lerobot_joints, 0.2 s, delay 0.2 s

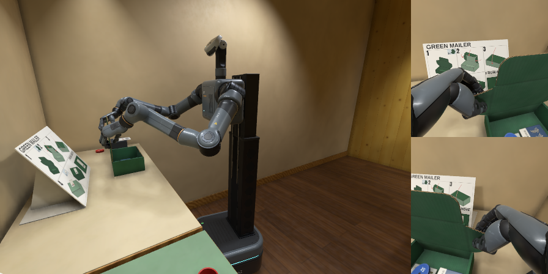R joints 40 40 -20 84 65 -63 31, 712 -183 194, -4 57 -82, 100 7 0, 12, tips 17 33 124, 25 60 125, 6 63 124, -14 61 121. L joints 33 37 -32 108 28 -66 79, 658 89 194, 17 -55 -82, -96 -30 0, 15, tips 17 -31 123, 25 -63 125, 6 -61 125, -14 -62 121. Torso joints 682. Base. Camera 493 1060 440, -30 -92 -25, -95 31 -1
{"right_j1.pos": 40.4, "right_j2.pos": 40.1, "right_j3.pos": -19.7, "right_j4.pos": 84.3, "right_j5.pos": 65.4, "right_j6.pos": -63.0, "right_j7.pos": 31.2, "right_grip.pos": 12, "right_thumb_x.pos": 16.8, "right_thumb_y.pos": 32.8, "right_thumb_z.pos": 123.7, "right_index_x.pos": 24.6, "right_index_y.pos": 59.6, "right_index_z.pos": 125.1, "right_middle_x.pos": 5.6, "right_middle_y.pos": 62.9, "right_middle_z.pos": 124.3, "right_ring_x.pos": -13.8, "right_ring_y.pos": 60.6, "right_ring_z.pos": 121.4, "left_j1.pos": 32.7, "left_j2.pos": 37.0, "left_j3.pos": -32.1, "left_j4.pos": 107.7, "left_j5.pos": 28.3, "left_j6.pos": -66.3, "left_j7.pos": 79.2, "left_grip.pos": 16, "left_thumb_x.pos": 17.2, "left_thumb_y.pos": -30.6, "left_thumb_z.pos": 123.4, "left_index_x.pos": 24.9, "left_index_y.pos": -62.7, "left_index_z.pos": 124.6, "left_middle_x.pos": 5.6, "left_middle_y.pos": -61.5, "left_middle_z.pos": 124.6, "left_ring_x.pos": -13.9, "left_ring_y.pos": -62.0, "left_ring_z.pos": 121.3, "t1.pos": 682.3, "forward.pos": 0.0, "left.pos": 0.0, "turn_left.pos": 0.0}

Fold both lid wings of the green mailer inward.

{"right_j1.pos": 36.7, "right_j2.pos": 41.1, "right_j3.pos": -21.0, "right_j4.pos": 90.9, "right_j5.pos": 56.4, "right_j6.pos": -60.8, "right_j7.pos": 44.1, "right_grip.pos": 1, "right_thumb_x.pos": 16.8, "right_thumb_y.pos": 35.1, "right_thumb_z.pos": 122.8, "right_index_x.pos": 23.4, "right_index_y.pos": 51.6, "right_index_z.pos": 124.1, "right_middle_x.pos": 5.6, "right_middle_y.pos": 55.1, "right_middle_z.pos": 124.4, "right_ring_x.pos": -13.5, "right_ring_y.pos": 56.3, "right_ring_z.pos": 120.6, "left_j1.pos": 31.8, "left_j2.pos": 34.4, "left_j3.pos": -33.5, "left_j4.pos": 109.0, "left_j5.pos": 19.6, "left_j6.pos": -71.0, "left_j7.pos": 87.7, "left_grip.pos": 2, "left_thumb_x.pos": 17.2, "left_thumb_y.pos": -36.5, "left_thumb_z.pos": 123.4, "left_index_x.pos": 24.7, "left_index_y.pos": -54.8, "left_index_z.pos": 124.6, "left_middle_x.pos": 5.6, "left_middle_y.pos": -53.2, "left_middle_z.pos": 124.6, "left_ring_x.pos": -13.6, "left_ring_y.pos": -57.8, "left_ring_z.pos": 121.4, "t1.pos": 683.4, "forward.pos": 0.0, "left.pos": 0.0, "turn_left.pos": 0.0}
